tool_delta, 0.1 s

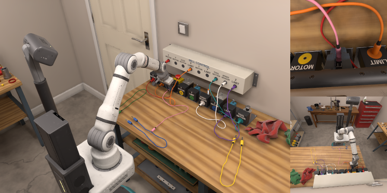R 69 1074 1550, 26 93 25, -70 0 72, 11. Base. Camera 1110, -5 59 81, 100 9 0

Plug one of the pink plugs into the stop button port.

R501500500500498500489 B500500500
